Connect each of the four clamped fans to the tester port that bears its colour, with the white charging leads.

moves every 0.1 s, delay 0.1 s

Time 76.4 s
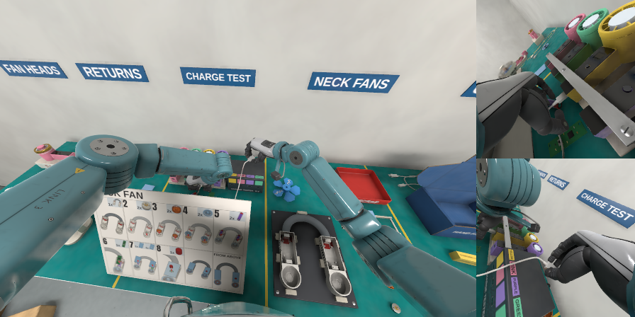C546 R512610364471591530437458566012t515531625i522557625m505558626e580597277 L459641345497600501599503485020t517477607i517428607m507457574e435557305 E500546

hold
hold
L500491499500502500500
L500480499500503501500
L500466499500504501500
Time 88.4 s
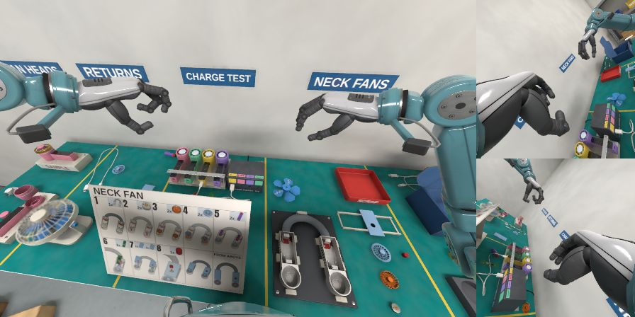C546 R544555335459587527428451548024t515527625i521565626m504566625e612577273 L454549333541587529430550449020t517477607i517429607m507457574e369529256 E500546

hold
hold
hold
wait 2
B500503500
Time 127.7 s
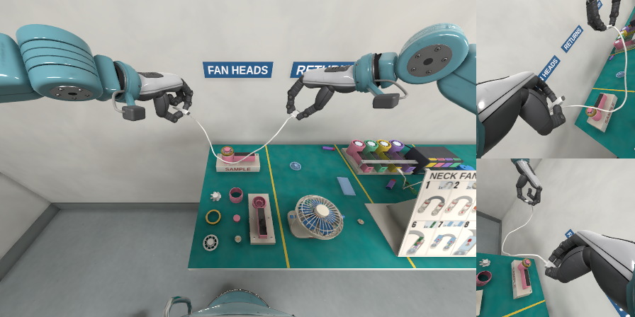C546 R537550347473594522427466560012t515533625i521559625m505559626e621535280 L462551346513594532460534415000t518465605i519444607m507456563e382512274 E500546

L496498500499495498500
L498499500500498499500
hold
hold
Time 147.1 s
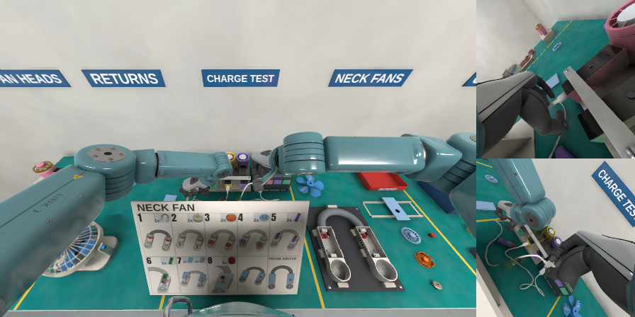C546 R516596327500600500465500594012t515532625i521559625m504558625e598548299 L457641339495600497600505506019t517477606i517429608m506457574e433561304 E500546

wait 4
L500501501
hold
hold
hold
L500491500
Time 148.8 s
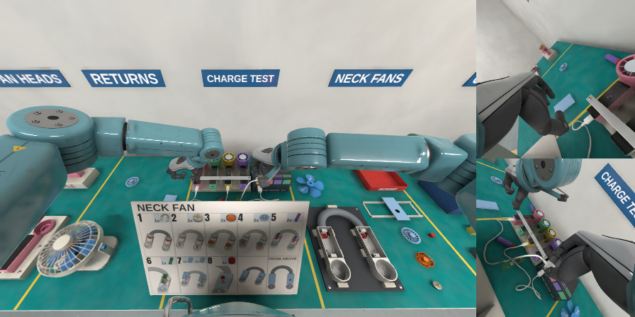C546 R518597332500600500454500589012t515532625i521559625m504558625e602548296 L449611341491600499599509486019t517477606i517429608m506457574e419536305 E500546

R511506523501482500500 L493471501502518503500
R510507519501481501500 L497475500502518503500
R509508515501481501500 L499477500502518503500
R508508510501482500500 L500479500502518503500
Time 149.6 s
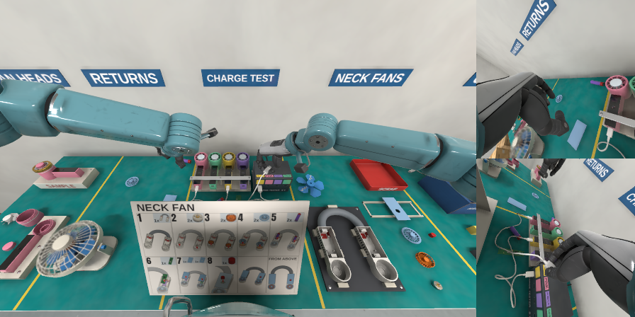C546 R524604343499600502415498553012t515532625i521559625m504558625e607549293 L447589341486598513577519438019t517477606i517429608m506457574e407520298 E500546

R505511499500481500500 L500479499502518503500
R505510499500481500500 L500479500503518502500
R504510498501481500500 L500479499503518502500
R505514495501481501500 L500478499502518502500
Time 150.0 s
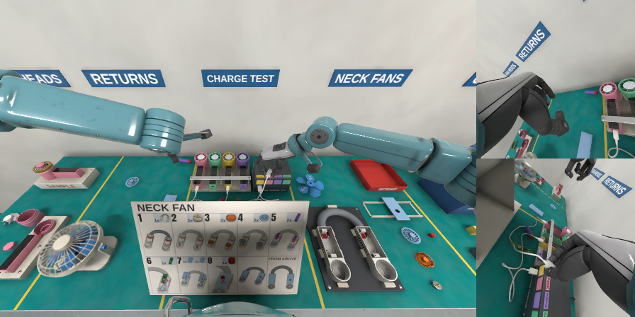C546 R527609342498600502403498524012t515532625i521559625m504558625e606552293 L447579341487597521554525420019t517477606i517429608m506457574e400515292 E500546

R506518492501482501500e498508500 L500478499502518502500
R507525488500482500500e498511499 L500479499503518502500
R507531486500483499500 L500479499503518502500
R506532489500488500500 L500481498503518501500
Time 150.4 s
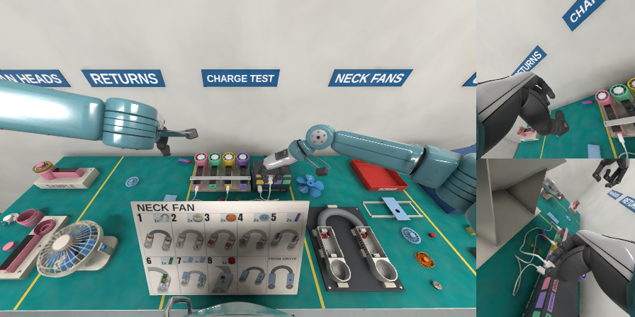C546 R529619337497600502400497498012t515532625i521559625m504558625e605557292 L447569341490596528530529409019t517477606i517429608m506457574e391512283 E500546

R504530495501493500500 L501483498503518500500
R501527500 L501487497503518500500
R500523503 L502489496503518499500
R500519504 L502490495503518498500
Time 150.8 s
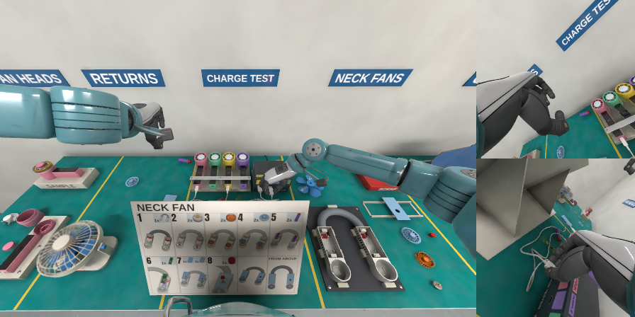C546 R530629337497600502400497492012t515532625i521559625m504558625e603563291 L447564340497594533508533406019t517477606i517429608m506457574e382514274 E500546

R500516503 L503491495503519498500
R500510501 L503491495503519498500
L503491495503518498500
L503490495503518498500e488507479
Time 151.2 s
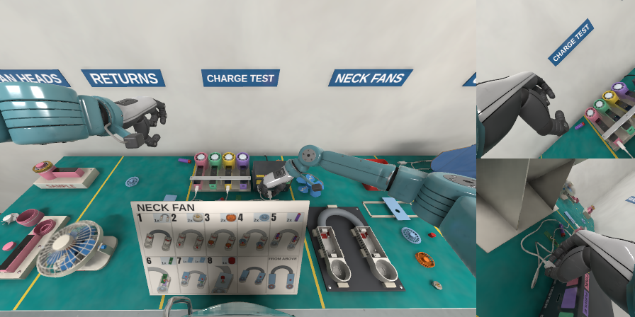C546 R530635338497600502400497492012t515532625i521559625m504558625e601566291 L449559338510593537480538410019t517477606i517429608m506457574e374520264 E500546

L503490495503518498500
L503491495503518498500
L503491495503518499500
L503491496503519499500
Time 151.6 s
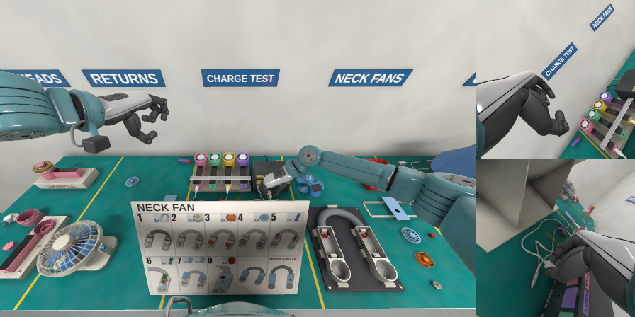C546 R530635338497600502400497492012t515532625i521559625m504558625e601566291 L451555336521591537461542418019t517477606i517429608m506457574e370522257 E500546

L502491496503519498500
L502491496503518498500
L503491496504518498500
L503491496503517499500
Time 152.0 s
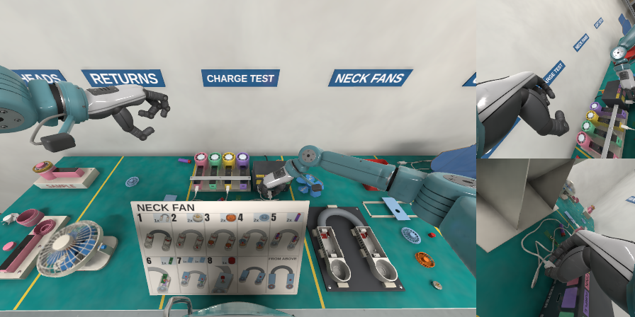C546 R530635338497600502400497492012t515532625i521559625m504558625e601566291 L453551334532589534442546433019t517477606i517429608m506457574e369524254 E500546

L503492497503515499500
L502495497502511499500
L501497498501508499500
L501498499
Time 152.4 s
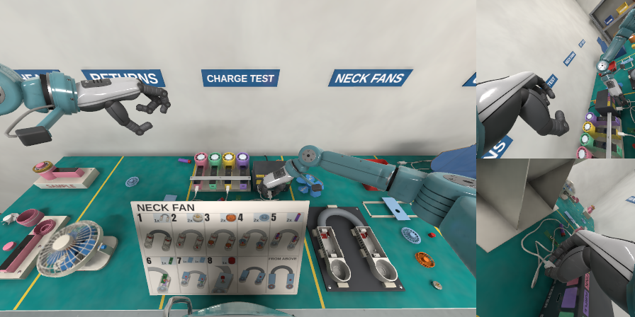C546 R530635338497600502400497492012t515532625i521559625m504558625e601566291 L454548333540587530431550448019t517477606i517429608m506457574e369526254 E500546

hold
hold
hold
R500500504499500499500
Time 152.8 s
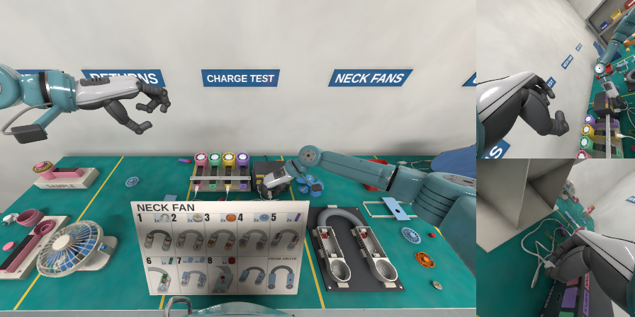C546 R530635338497600502400497492012t515532625i521559625m504558625e601566291 L454548332541587529430550449019t517477606i517429608m506457574e369526255 E500546

R499500508499500498500
R499500509
R500500507
R500500504
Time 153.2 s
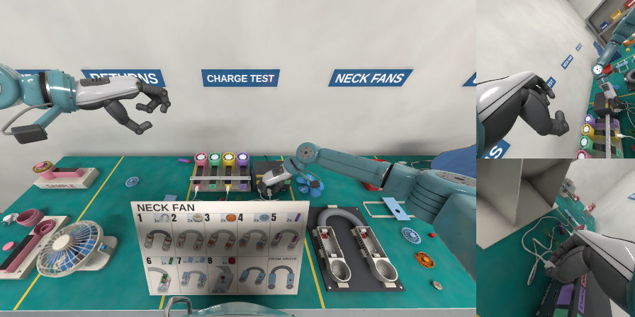C546 R530635341499600501400499492012t515532625i521559625m504558625e598566293 L454548332541587529430550449019t517477606i517429608m506457574e369526255 E500546

hold
hold
hold
R501500502500501499500
R501500504
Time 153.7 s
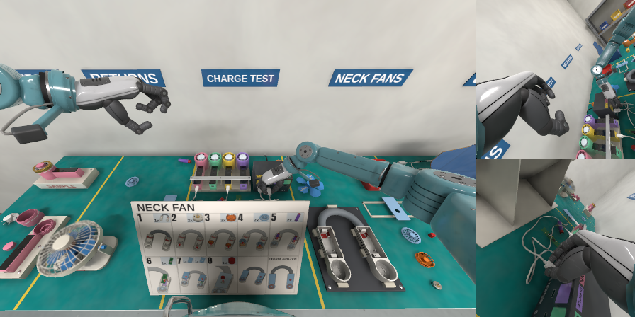C546 R530635341499600501400499492012t515532625i521559625m504558625e598566294 L454548332541587529430550449019t517477606i517429608m506457574e369526255 E500546

R500500506
R500500506
R500500505
R500500505
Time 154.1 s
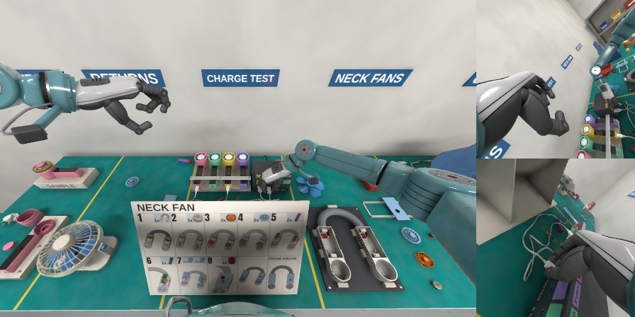C546 R530635343499600501400500493012t516532625i521559625m504558625e596566295 L454548332541587529430550449019t517477606i517429608m506457574e369526255 E500546

R500500505t501522492
Re499496503
hold
hold
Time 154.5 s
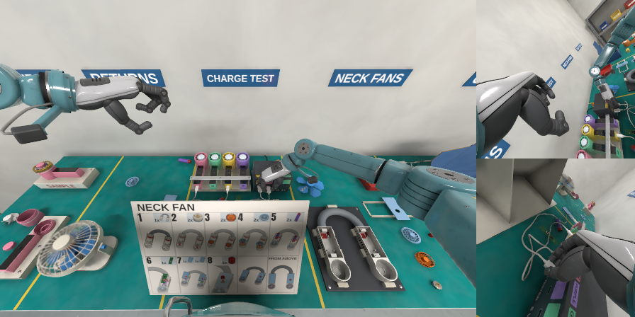C546 R530634344499600501400500493012t516533625i521559625m504558625e595565295 L454548332541587529430550449019t517477606i517429608m506457574e369526255 E500546

R501500504500499499500t500526490i499484494m501490496
R502500506500498499500t501534484i499479490m501487494
R502500507501497500500t501535483i498478489
R501500507501497500500t501536483i496477489m500486493
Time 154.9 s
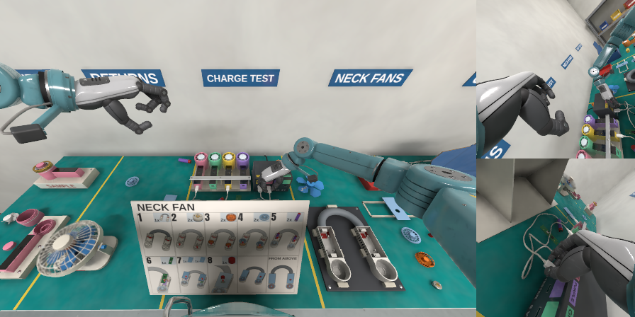C546 R531634345500600501401500489011t516532625i529556624m505558626e594565296 L454548332541587529430550449019t517477606i517429608m506457574e369526255 E500546

R499500505i491479490
hold
hold
R501500504t502536483i500478490
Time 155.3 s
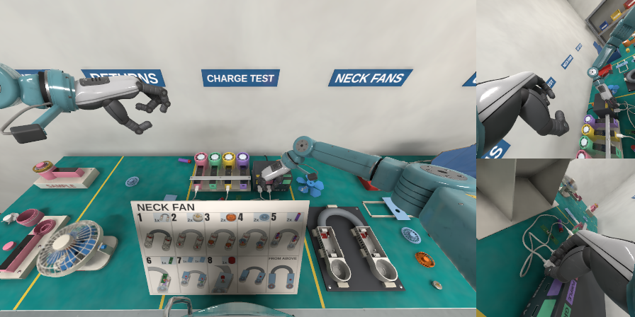C546 R530634345500600501401500488011t516533625i519559625m504558626e593565297 L454548332541587529430550449019t517477606i517429608m506457574e369526255 E500546

Rt502534485i501480492
R501500502501502500500t501530487i501482492m500488494
R500500500501503500500t500527489i500484493m500489495
R500500498500504500500t499525491i499485494m500490496
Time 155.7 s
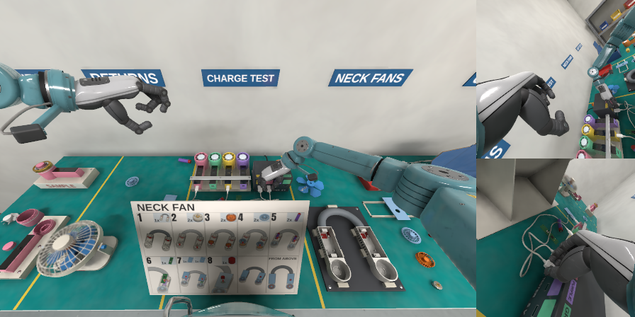C546 R530634345500600502400501490011t516533625i521559625m504558626e594565296 L454548332541587529430550449019t517477606i517429608m506457574e369526255 E500546

R500500498500504501500t499524491i499486494
Rt500523491i499487495
Rt501523492i499488495m501490495
Rt501522492
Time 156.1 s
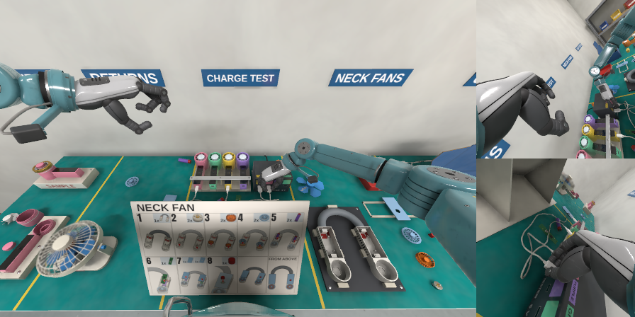C546 R530634345500600502400500493013t514532625i521559625m504559626e595565295 L454548332541587529430550449019t517477606i517429608m506457574e369526255 E500546

Ri499489496
Rt501516495i500492497m500493497
Rt500506499i500497499m500498499
Rt500499500i500501500m500501500
Rt500499500i500501500m500501500
Rt500499500i500502500m500502500
R500500499t500498500i500502500m500503500
Rt501495500i500506500m500508500
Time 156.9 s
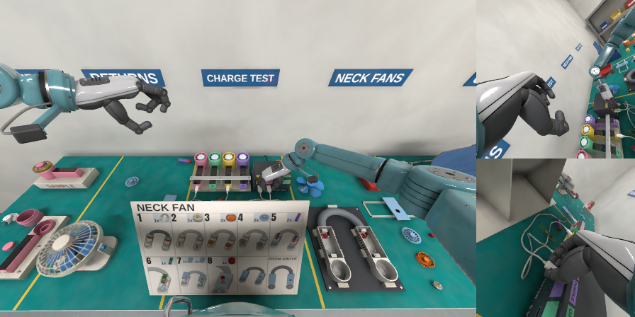C546 R530634344500600501400500493016t514530625i521561625m504560626e596565295 L454548332541587529430550449019t517477606i517429608m506457574e369526255 E500546

R500500500t501496499
Rt501499499i500503500m500508499
Rm500507500
Rm500507501
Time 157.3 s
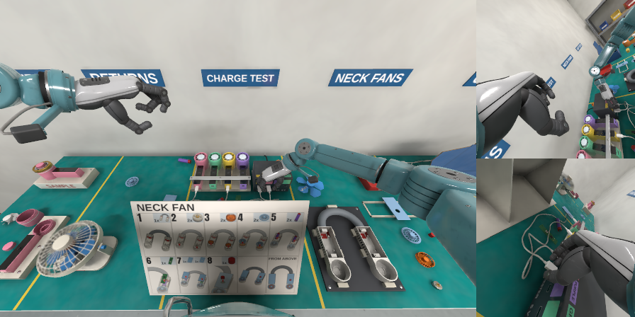C546 R531634344500600501400500493024t515526624i521566625m504564624e596565295 L454548332541587529430550449019t517477606i517429608m506457574e369526255 E500546

Rt500501500
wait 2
R499492498m499506502
R499482496m499506503
R501469494500501500500m499501501
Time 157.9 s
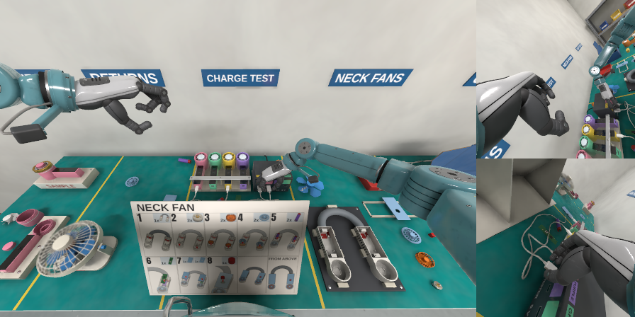C546 R530631344500600502400500493026t515527624i521565625m504571626e597563295 L454548332541587529430550449019t517477606i517429608m506457574e369526255 E500546

R503460491500502501500m500496500
R506456491500506505500e525480489
R509458491500511509500m501496499e530483482
R512464492500513511500e531489476
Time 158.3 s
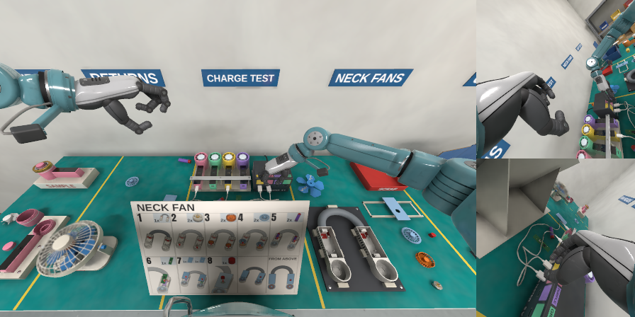C546 R533613340493600502400493502024t515527624i521565625m504567626e608555290 L454548332541587529430550449019t517477606i517429608m506457574e369526255 E500546

R513471493501514512500e528493475
R512474494501514512500
R512475494502514512500
R512475494503514511500
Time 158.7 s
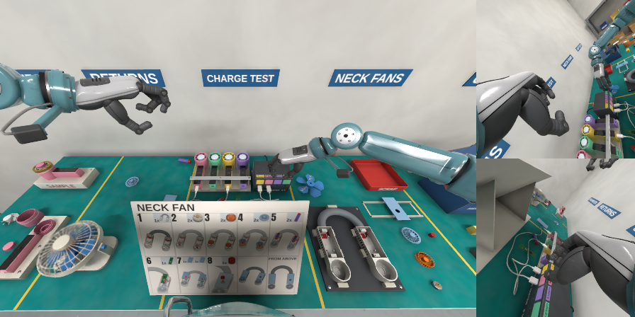C546 R537603338479598506404478520024t515527624i521565625m504566625e619553279 L454548332541587529430550449019t517477606i517429608m506457574e369526255 E500546

R512475494503514511500
R512475494503514511500
R512476494504514511500
R511477494504513510500
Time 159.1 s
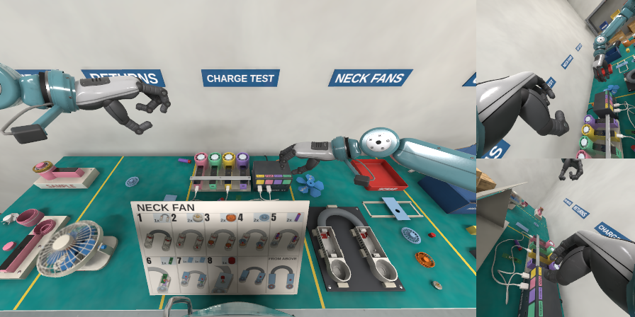C546 R541592336466593517415462538024t515527624i521565625m504566625e628549267 L454548332541587529430550449019t517477606i517429608m506457574e369526255 E500546

R509480495504511509500
R506485496503509507500
R504490497502506504500
hold
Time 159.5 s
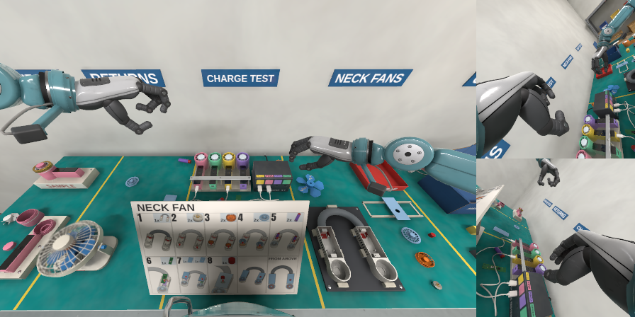C546 R544584334459587527427451548024t515527624i521565625m504566625e632546259 L454548332541587529430550449019t517477606i517429608m506457574e369526255 E500546

hold
R500500500
hold
R500500500
B500495497
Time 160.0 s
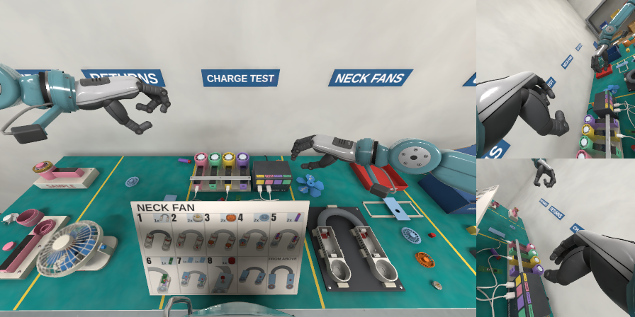C546 R545583334459587528428450548024t515527624i521565625m504566625e632546258 L454548332541587529430550449019t517477606i517429608m506457574e369526255 E500546

B500485490
B501474483
R504501500500500501500 B501465477
B501456472
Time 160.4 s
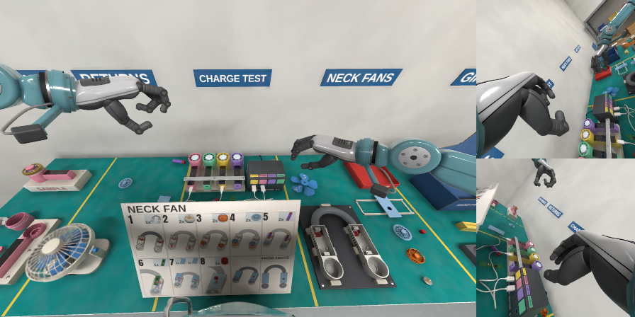C546 R545583334459587528428450548024t515527624i521565625m504566625e635546257 L454548332541587529430550449019t517477606i517429608m506457574e372526256 E500546

B500448467
B500442463
B500438460
B500435458
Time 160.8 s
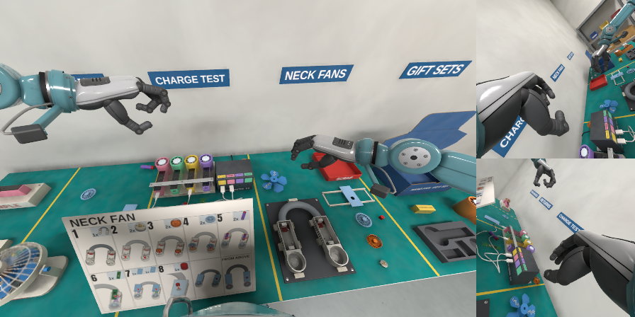C546 R545583334458586528428450548024t515527624i521565625m504566625e632546258 L454548332541587529430550449019t517477606i517429608m506457574e369526255 E500546

B500434458
B500435458
B499437459
B499441462
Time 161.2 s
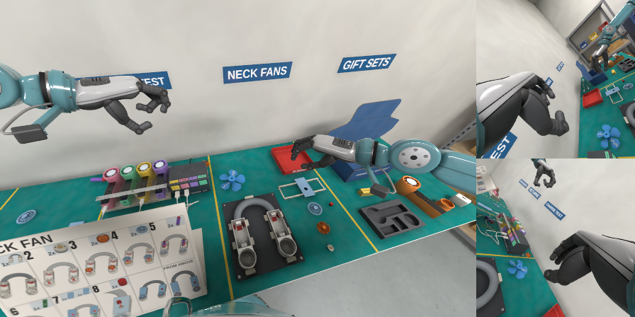C546 R545583334458586528428450548024t515527624i521565625m504566625e636546256 L454548332541587529430550449019t517477606i517429608m506457574e373526257 E500546

B500447466
B501454470
B501462475
B500471481
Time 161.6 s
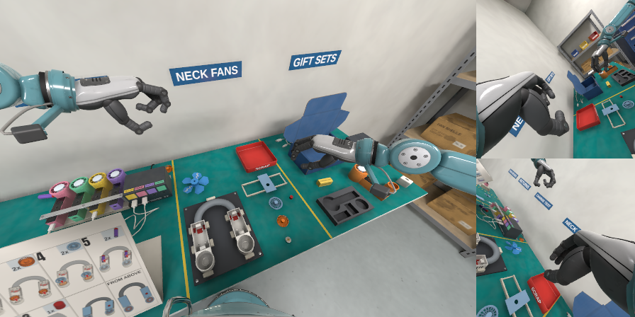C546 R545583334458586528428449548024t515527624i521565625m504566625e633546257 L454548332540587529430550449019t517477606i517429608m506457574e371526256 E500546

B500481488
B500492495
B503496496
B509491492
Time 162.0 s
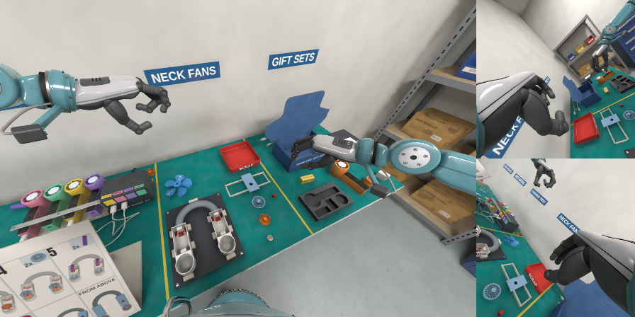C546 R545583334458586528428450548024t515527624i521565625m504566625e632546259 L454548332541587529430550449019t517477606i517429608m506457574e369526255 E500546

B515482486
B522473480
B528466474
B532460469
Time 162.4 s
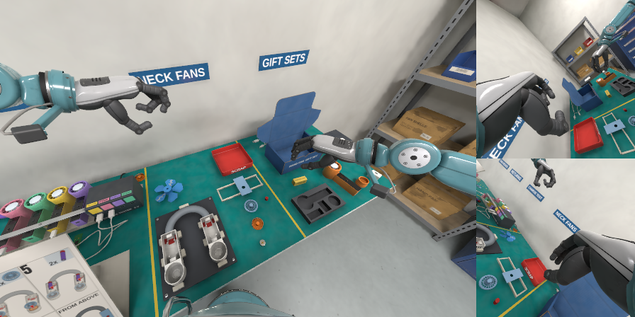C546 R545583334458586528428450548024t515527624i521565625m504566625e632546259 L454548332541587529430550449019t517477606i517429608m506457574e369526255 E500546

B535455465
B538451462
B540449460
B541448459
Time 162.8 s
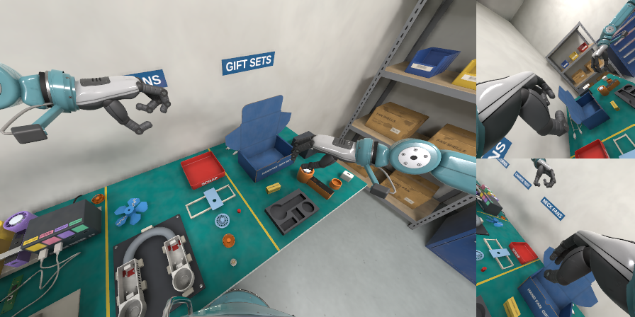C546 R545583334458586528428450548024t515527624i521565625m504566625e632546258 L454548332541587529430550449019t517477606i517429608m506457574e369526255 E500546

B541448460
B539450461
B537454464
B533459467
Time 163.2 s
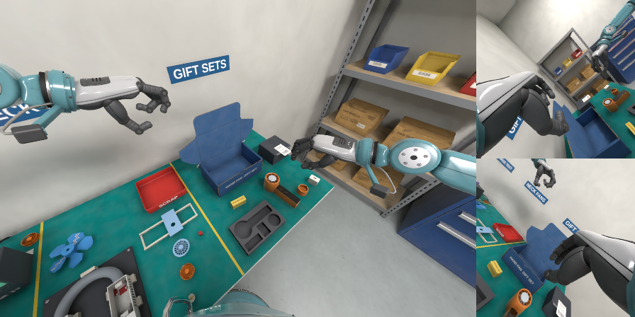C546 R545583334458586528428450548024t515527624i521565625m504566625e634546258 L454548332541587529430550449019t517477606i517429608m506457574e372526258 E500546

B529464472
B524471477
B518478482
B511486488
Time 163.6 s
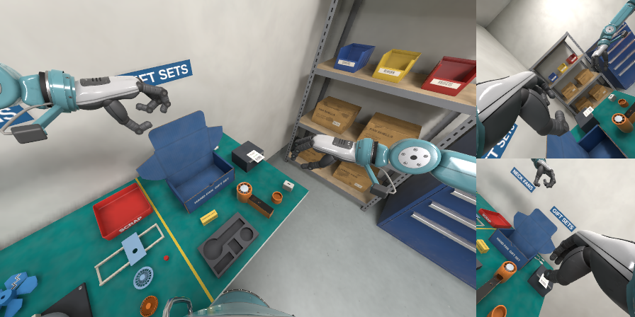C546 R545583334458586528428450548024t515527624i521565625m504566625e631546258 L454548332540587529430550449019t517477606i517429608m506457574e369526254 E500546

B504494495
hold
hold
hold
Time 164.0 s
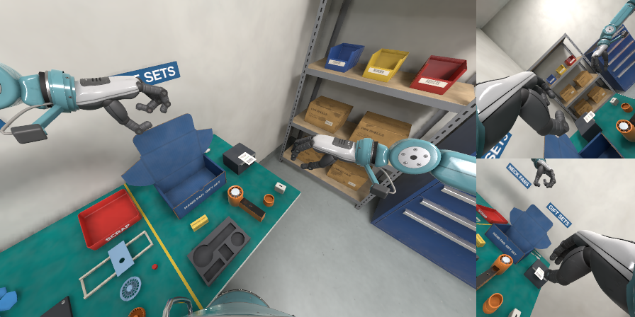C546 R545583334458586528428450548024t515527624i521565625m504566625e632546259 L454548332541587529430550449019t517477606i517429608m506457574e369526255 E500546

hold
hold
hold
E502500
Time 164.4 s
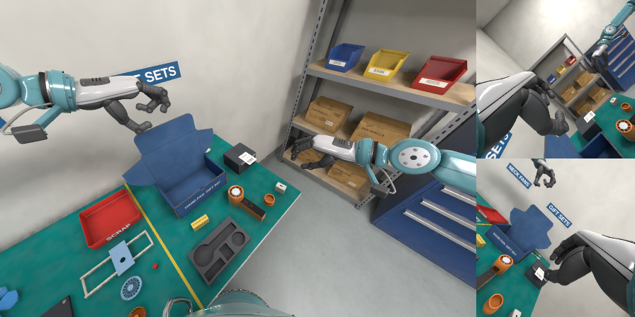C546 R545583334458586528428450548024t515527624i521565625m504566625e632546258 L454548332541587529430550449019t517477606i517429608m506457574e369526255 E500546

E515499
E542496
E576492
E607489
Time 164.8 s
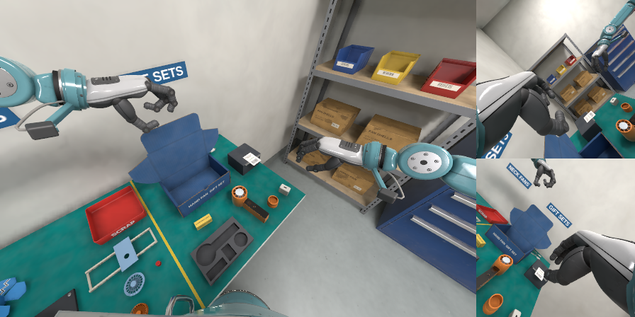C545 R555583329461586532433450555024t515527624i521565625m504566625e634546245 L464548336543587525425550456019t517477606i517429608m506457574e372526268 E506545

E628487
E634486
E626487
E603489
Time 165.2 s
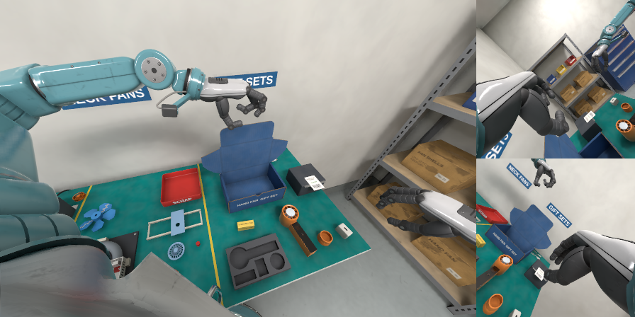C541 R600584280487586549477450583024t515527624i521565625m504566625e617547166 L530549338550587496414550507019t517477606i517429608m506457574e415527334 E541542

E569493
hold
hold
hold
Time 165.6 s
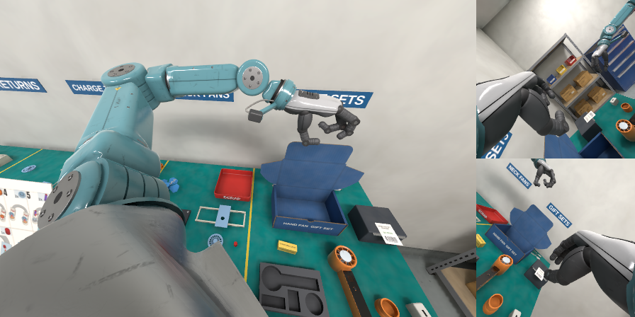C540 R608585255498586550497450586024t515527624i521565625m504566625e598548141 L554550328548587484418550527019t517477606i517429608m506457574e441527351 E554540

hold
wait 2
L500501501
L498506506502500502500t499506500i499494500
L495512513504499503500
